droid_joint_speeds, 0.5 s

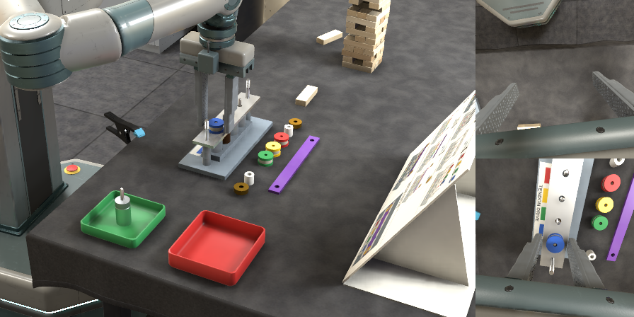R joints 91 51 -86 113 -88 94 -23, 554 -275 85, -1 0 -100, 100 -9 -1, 45. L joints 96 38 -80 128 -78 98 -89, 455 147 152, 0 0 -100, 0 100 0, 128. Torso joints 539. Camera 1017 -1491 843, -27 79 -54, 94 34 2

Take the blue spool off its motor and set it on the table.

[-0.01, 0.00, 0.00, 0.00, -0.01, 0.00, 0.00, 0.96, 0.00, 0.00, 0.00, 0.00, 0.00, 0.00, 0.00, 0.00, 0.002]
